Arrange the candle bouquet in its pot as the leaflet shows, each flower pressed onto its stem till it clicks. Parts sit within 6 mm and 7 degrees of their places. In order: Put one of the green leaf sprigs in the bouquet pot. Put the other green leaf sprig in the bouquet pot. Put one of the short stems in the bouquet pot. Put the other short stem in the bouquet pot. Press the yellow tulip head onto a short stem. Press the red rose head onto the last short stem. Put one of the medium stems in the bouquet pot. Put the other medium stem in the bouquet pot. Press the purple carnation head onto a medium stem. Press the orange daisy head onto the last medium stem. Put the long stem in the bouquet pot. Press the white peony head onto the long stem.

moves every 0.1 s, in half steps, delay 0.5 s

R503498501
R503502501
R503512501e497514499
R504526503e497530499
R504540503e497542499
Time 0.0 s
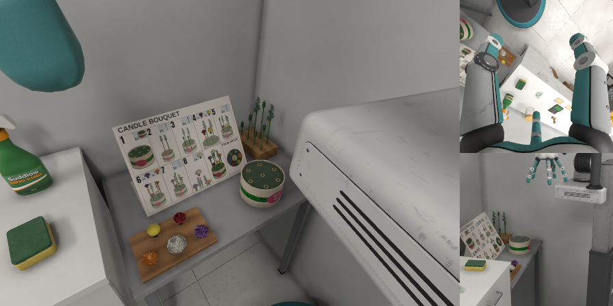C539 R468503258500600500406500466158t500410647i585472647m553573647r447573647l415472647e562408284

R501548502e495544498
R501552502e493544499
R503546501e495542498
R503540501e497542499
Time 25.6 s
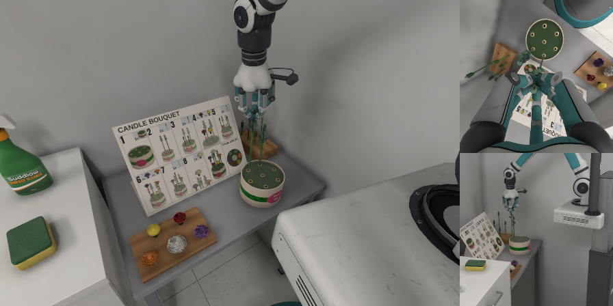C539 R520577397510599512402511484012t500485646i513496646m508510645r492512646l485494647e555451322

R504510498
R502510499
R502508499
R504508498t501512493r505485491
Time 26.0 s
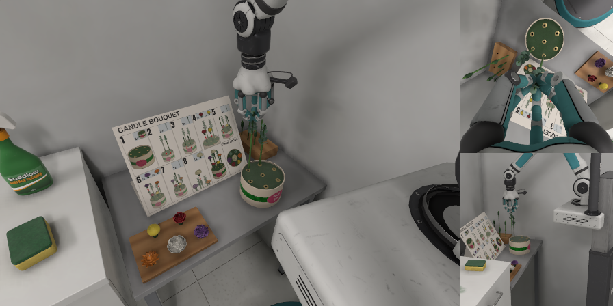C539 R519580397509599513402511484012t500485646i513496646m508510645r492512646l485494647e555451323

R504510498
R504510498
R502510499
R502510499
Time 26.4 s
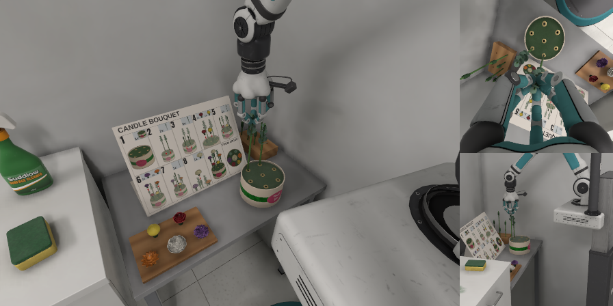C539 R519582397509599513402511484012t500485646i513496646m508510645r492512646l485494647e554452324

R502510499t501512493i487503493m493489493
R504508498
R504508498
R504510498
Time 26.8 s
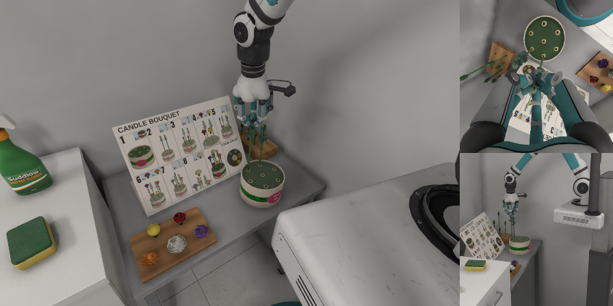C539 R519584396509599513402511484012t500485646i513496646m508510645r492512646l485494647e553453325

R504510498
R502510499
R502508499
R502508499
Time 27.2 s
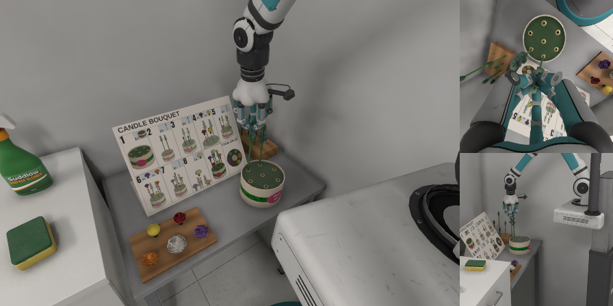C539 R519587396509599513402511484012t500485646i513496646m508510646r492512646l486494647e553454326

R504510498t501512493l520507487
R504510498t501512493
R504510498t501512493
R502510499t501513492m492489492r505484491
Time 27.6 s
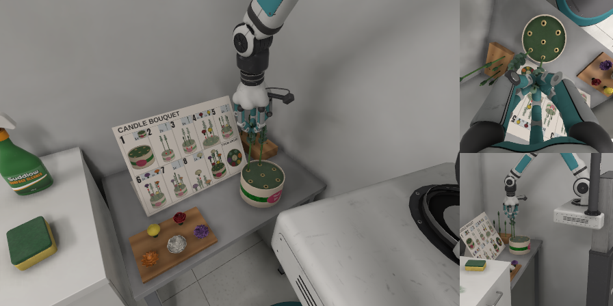C539 R519589396509599513402511484012t500485646i513496646m508510646r492512646l486494647e552455327

R502510499t501513492i487503492l521507486
R502508499t501513493i486503492m492488492
R504508498t501513492m491488491r506483489
R504510498t501514492m491487491l522507485
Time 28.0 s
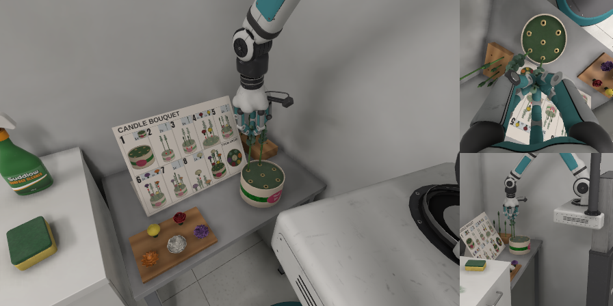C539 R519592396509599513402511484012t500485646i513496646m508510646r492512646l486494647e551455329

R504510498t502514491i485503491r506482489
R502510499t502514491m491487490l523508484
R504498498t502515491i483504490m490486490r507481488l524508483
Rt502516490i483504489m490485489r508480487l525509482
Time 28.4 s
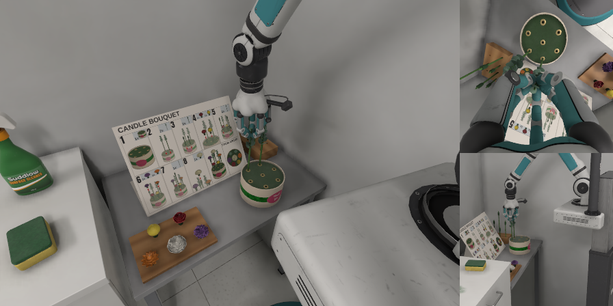C539 R519594396509599513402511484012t500485646i513496646m508510646r492512646l486495646e550456330

Rt502516490
Rt502516490
Rt502516491
R502498499t502516491i483504490
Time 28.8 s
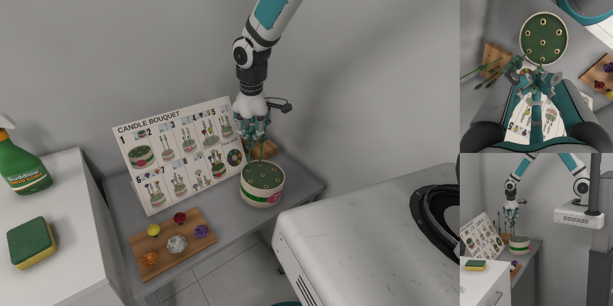C539 R519595396509599513402511484012t500485646i512496645m508510645r492512646l486494646e550457331

Rt501512493i487503493m492489492r507485491l520507487
Rt500504498i495501498m497496498r502495498l507502497
Rt500499500i500500499m500501500r499500500l499500500
Ri501500500r499500500
R504498498t500500499m501501499r499500499l500500499
Rt500500499i501500499r500500499l500500499
Rt500497499i503499499m502502499r498502499l498499499
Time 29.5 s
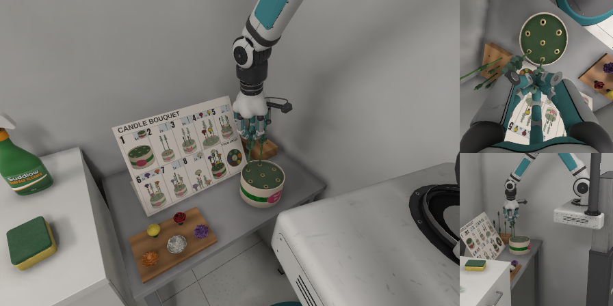C539 R519595396509599513402511484012t500485646i513496646m508510645r492512646l486494646e550457331

Rt500492500i508497500m505506501r495507500l493498500
Rt500492501i509497501m505507501r494508500l492498500
R502498499t500495501m504506501r496505501l495499500
Rm502504501
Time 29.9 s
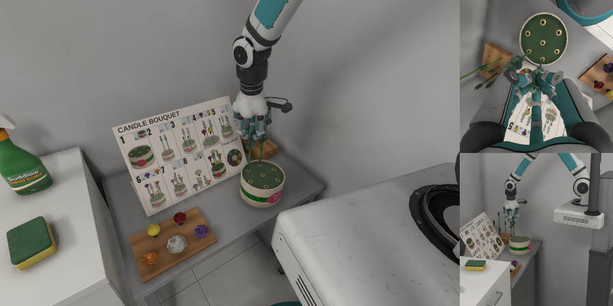C539 R519595396509599513402511484016t500483646i514495646m509512646r491513646l483494647e550457331

Ri501500501
R502494499
R502486499
R502474499
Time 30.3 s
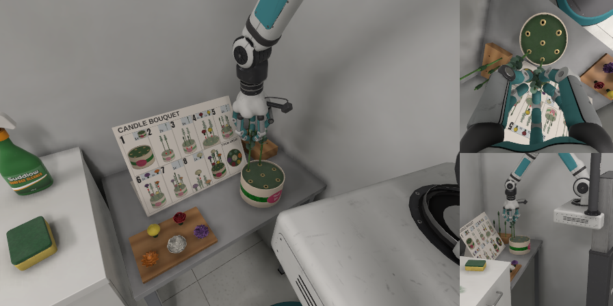C539 R519595396509599513402511484031t500475646i521493646m513517646r486519646l477492646e550457330

R505458502
R506446511500502500500
R511452539499504498500
R517466572499506494500
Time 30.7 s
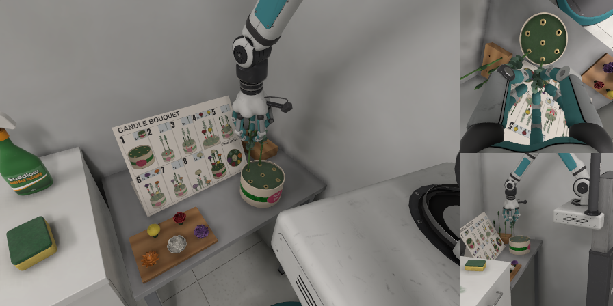C539 R519595396509599513402511484034t500474647i524492647m514520647r485520647l477492646e550457330

R522486594497508490500
R522498603498510488500
R523508605498510488500
R524510602498510488500
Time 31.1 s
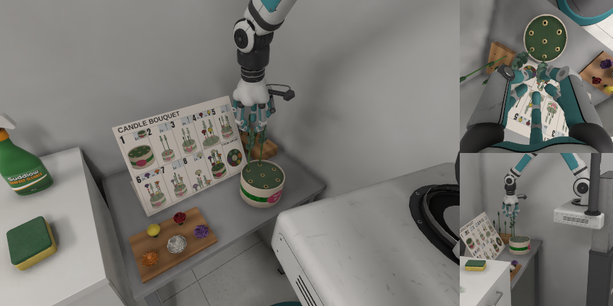C539 R520586398509599513402511485034t500474647i523492647m514520647r485520647l477492646e553454327

R522512599501510488500
R521514593501510488500
R518514578500506491500
R516510561500504496500
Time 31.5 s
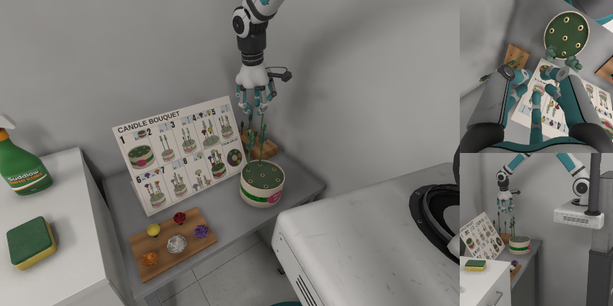C539 R524583419517598510402518491034t500474647i523492647m514520647r485520647l477492646e551460336

R511506544501502497500
R508504528
R505502513502502499500
hold
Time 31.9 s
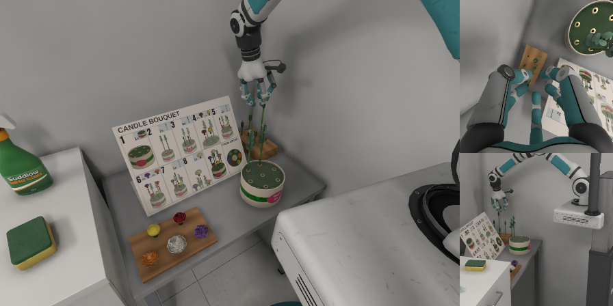C539 R528587439526596507404526498034t500474647i523492647m514520647r485520647l477492646e548475351

hold
hold
R502508499502498499500t500501500i498501500m499499500r501499500l501501500
R500520500t500505498i493502497m496494497r504494497l506503497
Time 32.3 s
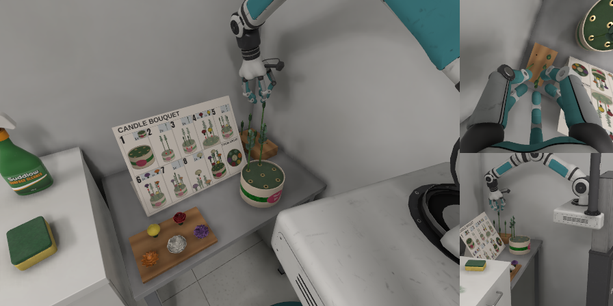C539 R530588448528596506404528499034t500474647i523492647m514520647r485520647l477492646e548484358

R500538500t500501500i499500500m499499500r501499500l500501500
R500554500t500503499i496501498m497496498r503496498l503501499
R502568499t500499501i503499501m502502501r499502501l498499502
R502576499
R502580499
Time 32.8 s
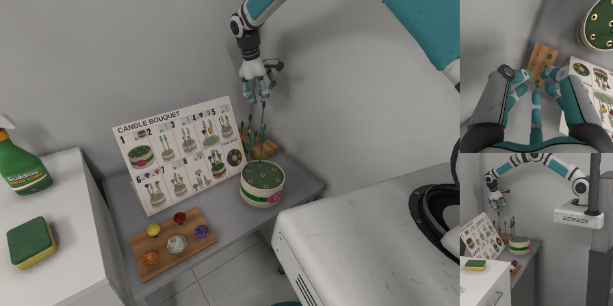C539 R530589448528596507404528499034t500475647i523493647m514520647r485520647l477492646e547485358

R504582498r499501501
R504576498
R503566501
R502552499
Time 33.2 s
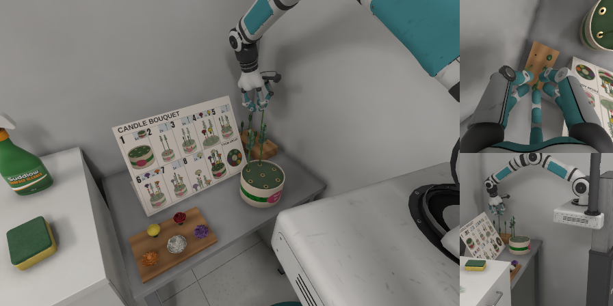C539 R530600448529596507404529499026t500478646i520494645m512516645r488517645l479493646e546490361

R502540499
R504530498
R504524498
R502512499
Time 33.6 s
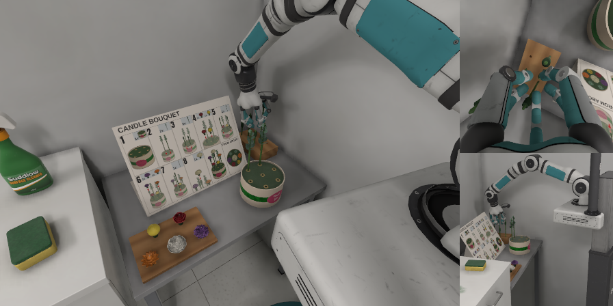C539 R530617449529596507404529499031t500477646i522493646m514518646r486519647l478493647e544501365

hold
hold
hold
Rt500503500i497501500m498498500r502497500l504501500
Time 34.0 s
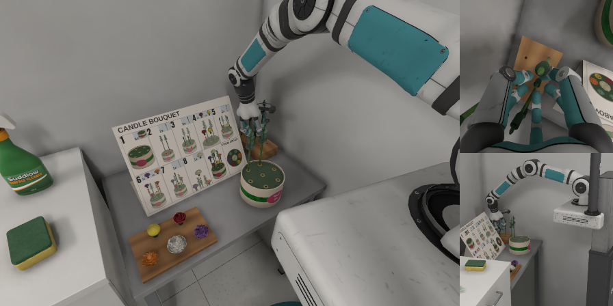C539 R530627449529596507404529499031t500477646i522493646m514518646r486519647l478493647e544508367

Rt500505500i496501500m497497500r503496500l505502500
Rt500505500r503496500l505502500
Rt500505500i496502500m497497500r503495500l506502500
Rt500505500i496502500m498497500r503495499l506502499
Rt500505500i496502500m498497500r503495499l506502499
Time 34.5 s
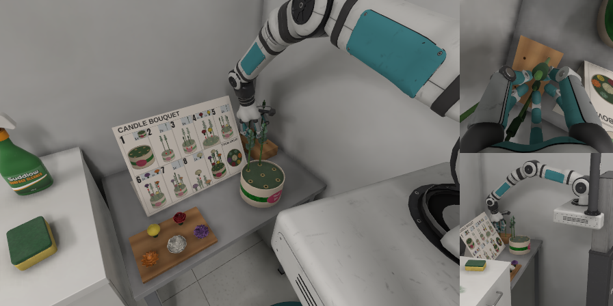C539 R530629449529596507404529499031t500477647i522493646m514518646r486519647l478493647e543509368

Rt500505500i495501500m498496500r503496500l506502500
Rt500505500i495501500m498496500r503497500
Ri495501500m497496500r503496500l505501500
Rt500502499i498501499m499499499r501498499l503501499
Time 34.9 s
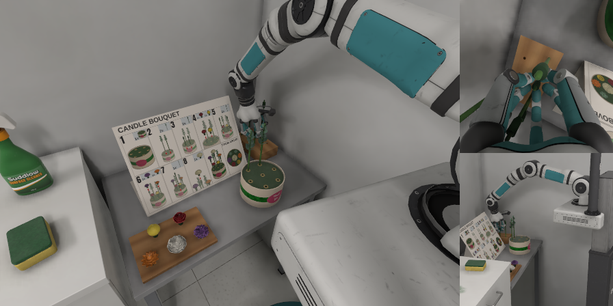C539 R530629449529596507404529499020t500483647i518494647m511515646r490514647l484495647e543509368

Rt500508495i490503494m494492494r506491494l511504493
Rt500514491i482506487m489485488r512484487l520507486
Rt500518489i476508483m486480484r515480483l524508482
Ri477507484r514480483
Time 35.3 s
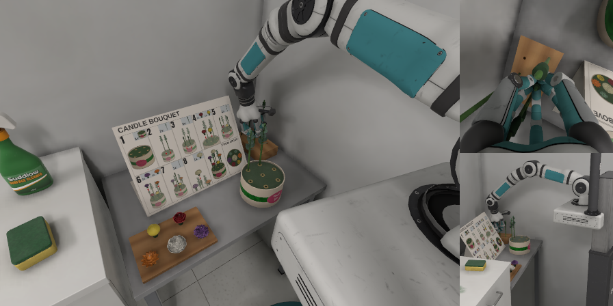C539 R530629449529596508404529499011t500487648i514496647m509512647r492511647l489496648e543509368

R504490498
R504480498t500516490
R504466498
R502456499
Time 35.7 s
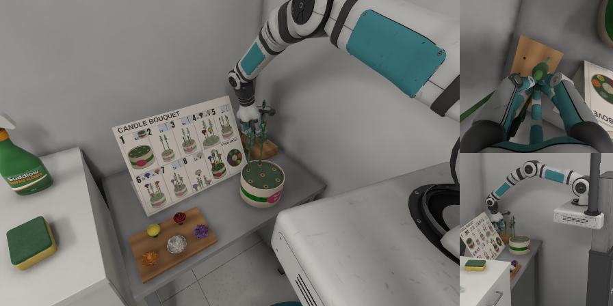C539 R530629449528596507404529499008t500489646i512496646m508511646r493510647l491497647e543509368

R502446499
R504442498
R504432498
R502418499
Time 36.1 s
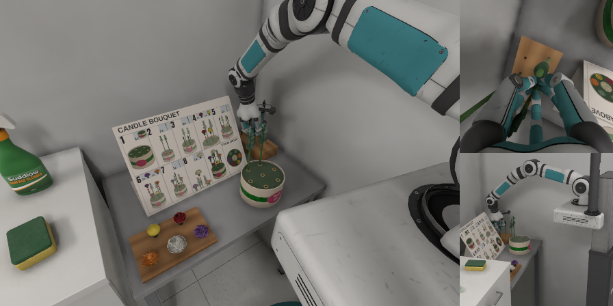C539 R530627449528596507404528499008t500489646i512496646m508511646r493509646l491497646e544507367

R502402499
R504392498
R511388490
R519392476
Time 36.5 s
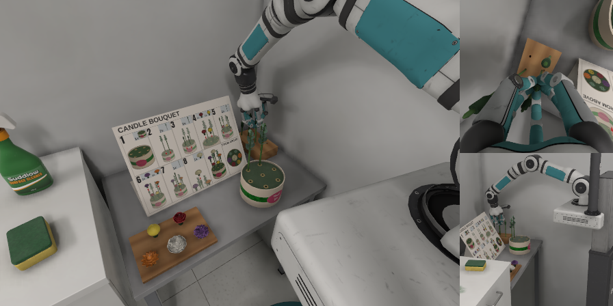C539 R530616449528596508404529499008t500489646i512496646m508511646r493509646l491497646e545500365

R531408455
R541428431498500501500
R545454413
R542480399498500501500
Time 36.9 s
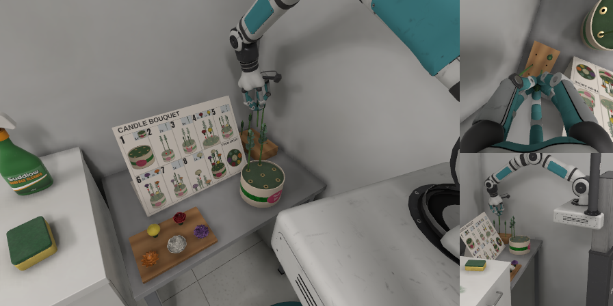C539 R530595448528596508404529499008t500489646i512496646m508511646r493509646l491497646e546489361

R534502392498500501500
R522518391i478508484r514481484l522508484
R512530392498500501500
R504538394496500502500
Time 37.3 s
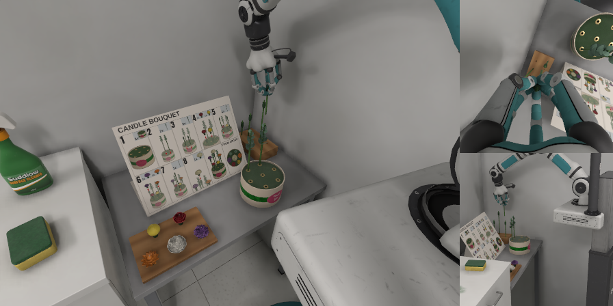C539 R537577437528596508404528499008t500489646i512496646m508511646r493509646l491497646e552472350

R496542396
R486548399499500503500
R478552406
R473556415
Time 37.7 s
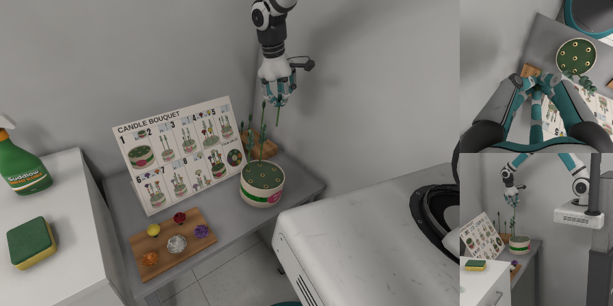C539 R542579415527596508404527499008t500490646i512496646m508511646r493509646l491497646e557458336

R474554428498502501500
R475550443
R482542462499500503500
R491532478
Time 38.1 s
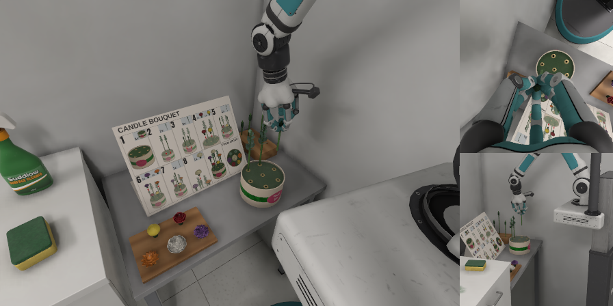C539 R540589393526596507403526498008t500490646i512496646m508511646r493509646l491497646e556454328

R499520489
R501508497
hold
hold
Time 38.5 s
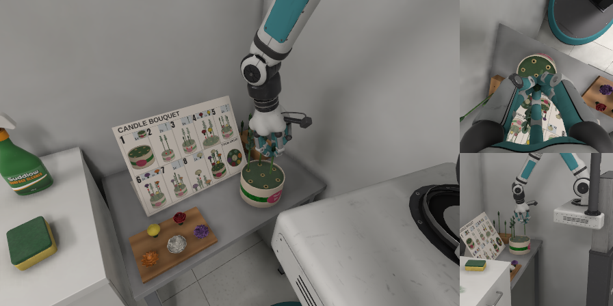C539 R534600379526596507403526499008t500490646i512496646m508511646r493509646l491497646e551455327

R504498498
hold
hold
hold
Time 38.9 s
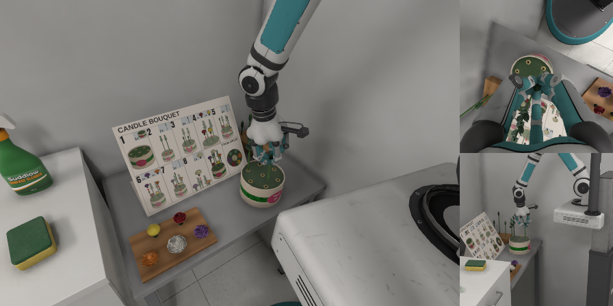C539 R533604378525597507403525498008t500490646i512496646m508511646r493509646l491497646e548457329

hold
R504502500
R504506500498500501500
R503508501
R501506502497500504500
R501506502
R504508503497500504500
R503510501
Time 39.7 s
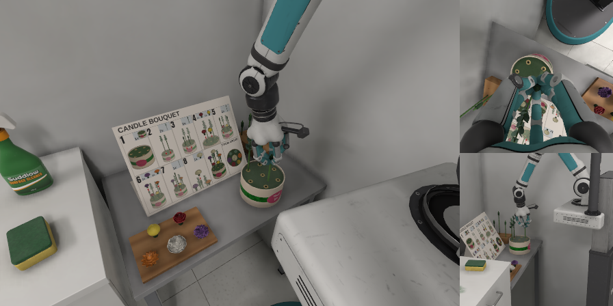C539 R533604378525597506403525498008t500490646i512496646m508511646r493509646l491497646e548457329

R502510499
R504510498
R504508498
R504508498
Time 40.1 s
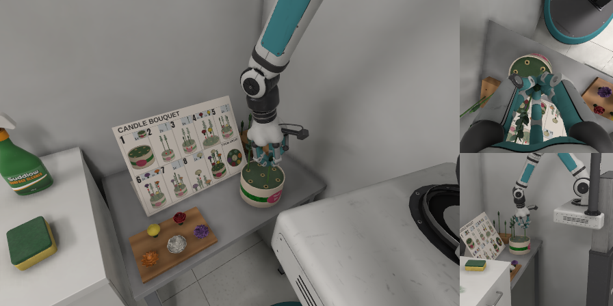C539 R533606378523597505403523498008t500490646i512496646m508511646r493509646l491497646e548458331

R502510499
R502512499i478509484r515482484l521508484
R502510499
R502508499
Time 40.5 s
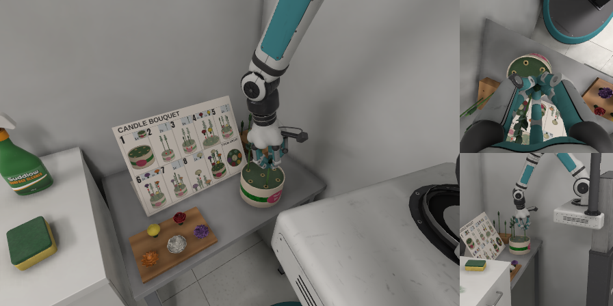C539 R533609378523597504403523498008t500490646i512496646m508511646r493509646l491497646e547459333

R504510498
R504510498
R504510498
R502510499
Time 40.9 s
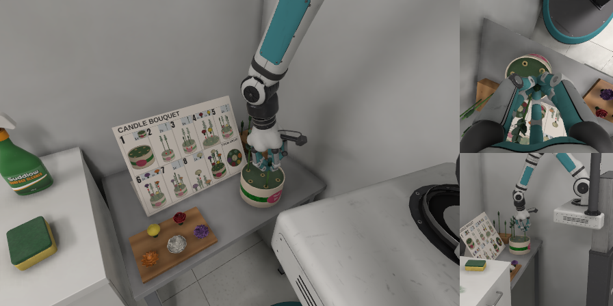C539 R533611378523597504403523498008t500490646i512496646m508511646r494509646l491497646e546461334

R502510499
R502510499
R502510499
R504510498
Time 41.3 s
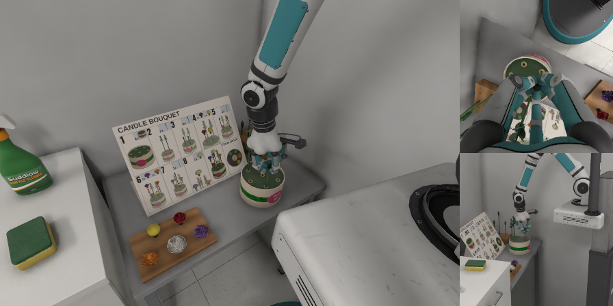C539 R533614378523597504403523498008t500490646i512496646m508511646r494509646l491498646e545462336

R504508498
R502508499
R502510499
R502512499
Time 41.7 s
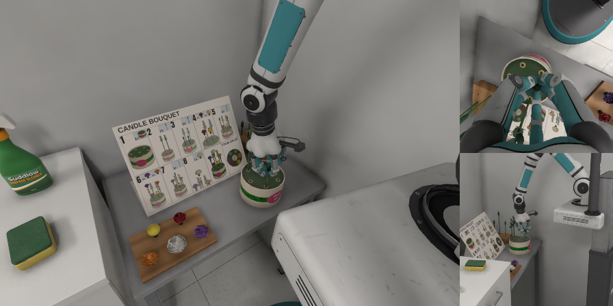C539 R533616378523597504403523498008t500490646i512496646m508511646r494509646l491498646e544464337

R504510498
R504510498
R504510498
R502510499
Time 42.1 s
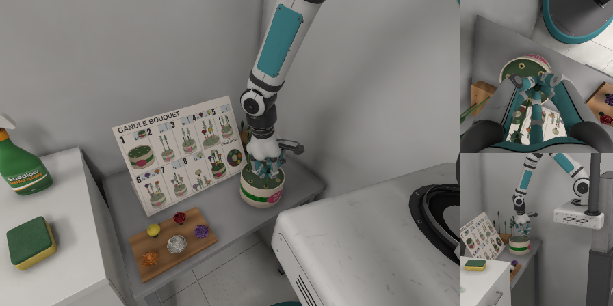C539 R533619378523597504403523498008t500490646i512496646m508511646r494509646l491498646e543465339

R502510499
R502510499t501515490m486481484r514481484l521507485
R504508498
R504506498
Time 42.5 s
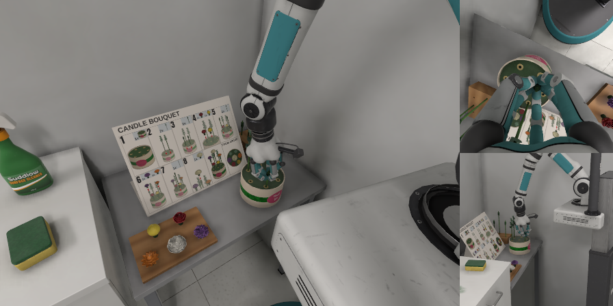C539 R533621378523597504403523498008t500490646i512496646m508511646r494509646l491498646e542467340

hold
R502498499
hold
hold
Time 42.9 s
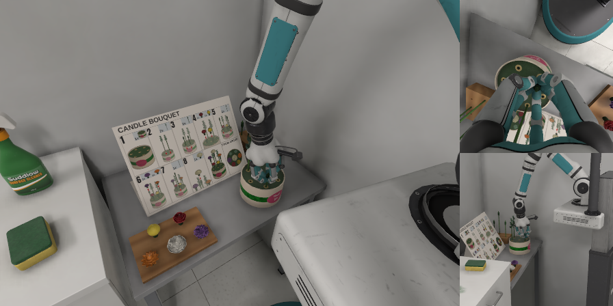C539 R533624378523597504403523498008t500490646i512496646m508511646r494509646l491498646e541469342

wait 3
Rt501514491i479509484m487481485r514482484l520507486
Rt500507496i489505494m493491494r507491494l510504494
Rt500499500i499500500m499500500r500499500l501500500
R504498498i501500500m500501500r500501500l499500500
hold
Rt500500499i501500499m500500499r500500499l500500499
R502498499t500499499m501501499r499501499l499500499
Rt500494499i505498499m503504499r497504499l495498499
